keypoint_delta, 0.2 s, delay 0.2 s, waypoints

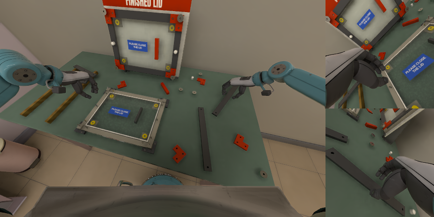R 380 462 419, 0 100 0, -74 0 68, 39, tips 15 20 124, 24 74 125, 6 73 125. L -321 361 335, 0 100 0, -30 0 -96, 19, tips 15 -30 124, 24 -63 125, 7 -63 125. Base. Head 0 55. Camera 499, 0 82 57, 100 0 0

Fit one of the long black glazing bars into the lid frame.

R498501500505500497498500503t500500500i500501500m500501501 L500499499497501498501501506t500500500i500500500m500500500 B500500500 E501500
